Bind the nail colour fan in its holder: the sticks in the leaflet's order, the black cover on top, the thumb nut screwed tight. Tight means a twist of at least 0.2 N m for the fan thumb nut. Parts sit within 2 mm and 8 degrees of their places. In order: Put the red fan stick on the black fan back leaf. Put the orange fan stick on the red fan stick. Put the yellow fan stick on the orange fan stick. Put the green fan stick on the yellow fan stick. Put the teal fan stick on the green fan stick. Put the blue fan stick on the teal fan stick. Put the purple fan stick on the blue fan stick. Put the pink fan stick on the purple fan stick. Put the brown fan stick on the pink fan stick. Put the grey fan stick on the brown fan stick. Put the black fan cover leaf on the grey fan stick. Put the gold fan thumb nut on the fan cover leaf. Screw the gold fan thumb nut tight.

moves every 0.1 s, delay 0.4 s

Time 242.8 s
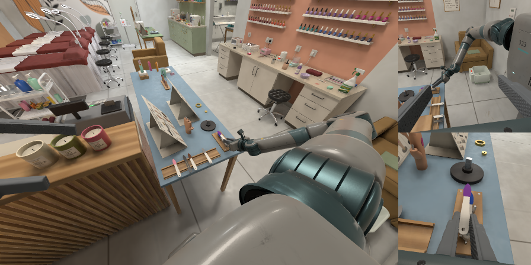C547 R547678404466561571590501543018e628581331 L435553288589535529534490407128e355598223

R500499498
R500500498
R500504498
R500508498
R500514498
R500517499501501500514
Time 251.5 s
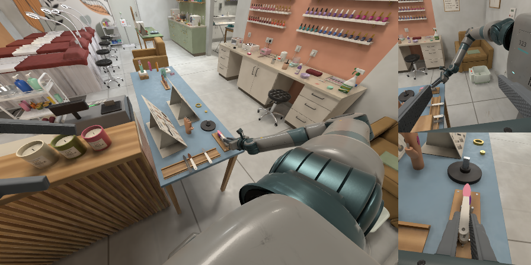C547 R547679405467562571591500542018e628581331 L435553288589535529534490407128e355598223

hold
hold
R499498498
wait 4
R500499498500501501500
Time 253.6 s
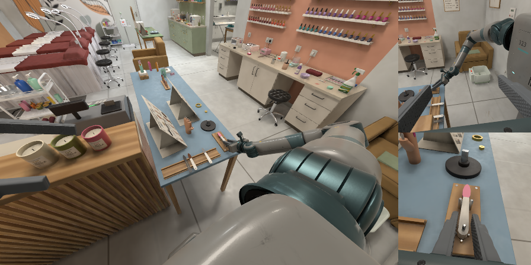C547 R548685405467561572591500541025e627588328 L435553288589535529534490407128e355598223

R482472484e501488505
R467480471e498508499
R455490460
R449496455
R446501453
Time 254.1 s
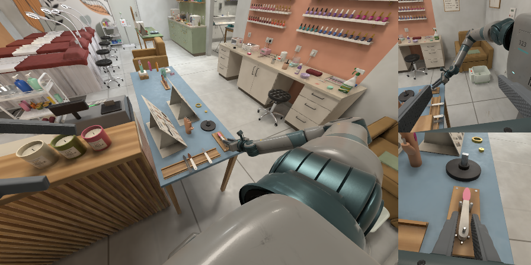C547 R546680404467561572591500541025e628583330 L435553288589535529534490407128e355598223

R445502453500499500500
R444503452
R444503452
R445502452
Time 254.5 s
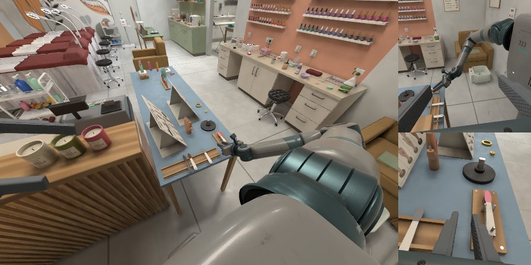C547 R531678391467561572591500541025e625594327 L435552288589535529534490407128e355598223

R445501452499499500500
R446499452
R449499454
R459505463
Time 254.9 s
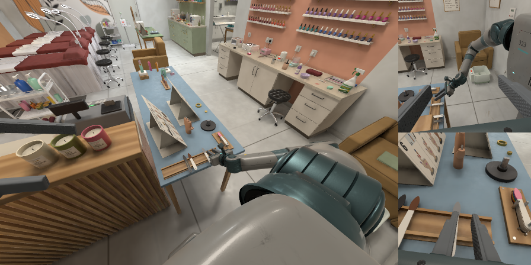C547 R513679376467562572591500542025e617613322 L435552288589535529534490407128e355598223

R472512474
R485512485
hold
hold
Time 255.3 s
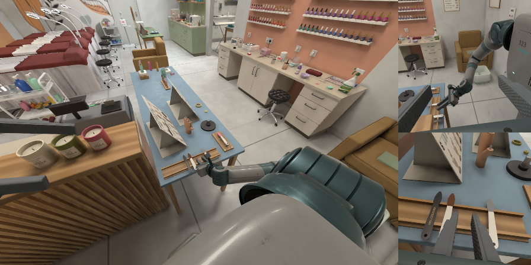C547 R497680361467562571591500542025e604630316 L435552288589535529534490407128e355598224

hold
hold
R500499499
R499503500
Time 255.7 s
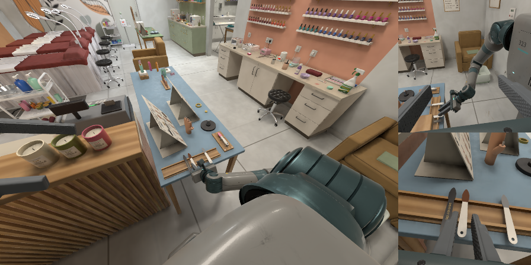C547 R493683358467562571591500542025e600634313 L435552288589535529534490407128e355598224

R498510503
R498516504
R499518503
R500515501
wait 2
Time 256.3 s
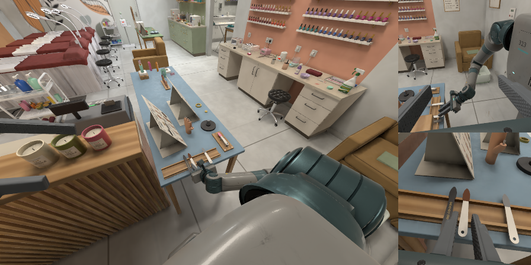C547 R493685358467562571591500542025e600635313 L435552288589535529534490407128e355598224

hold
R500500500500499500489
hold
hold
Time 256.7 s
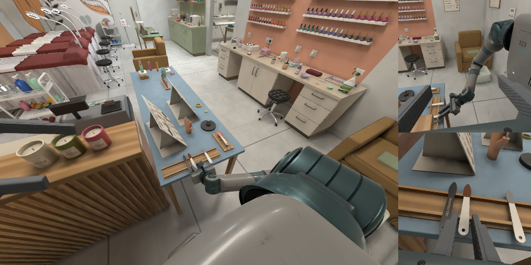C547 R492689359467562571591500542025e599636312 L435552288589535529534490407128e355598224

hold
R501499499
R501499499500500500494
hold
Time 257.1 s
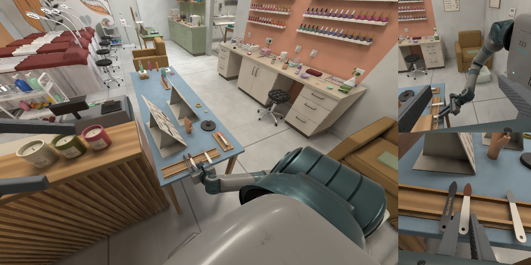C547 R492689359466562571590500543018e599635312 L435552288589535529534490407128e355598224

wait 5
R500485500
R502471502
R513462510
R526463520
R540473532
R549485540e541448520
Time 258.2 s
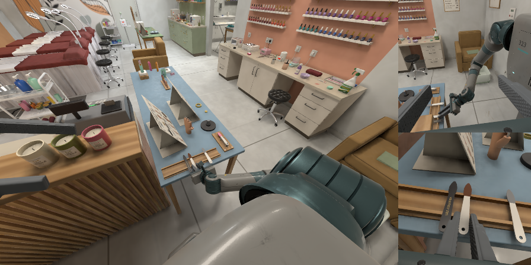C547 R492687359466562570590500543018e600634313 L435552288589535529534490407128e355598224

R555493545e542443518
R557498546e539440517
R558498546e534438518
R558498547
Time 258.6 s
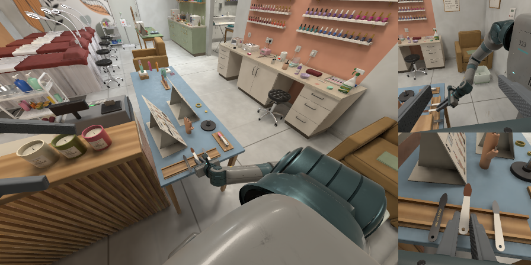C547 R501677366466562570590500543018e610622321 L435552288589535529534490407128e356598224

R558498547
R558498547
R557499546501501499500
R554500543
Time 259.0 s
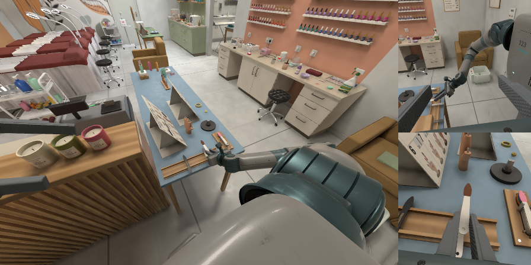C547 R519677382466562570590500543018e622602326 L435552288589535529534490407128e355598223

R544504535
R532508525500501500500
R520508514
hold
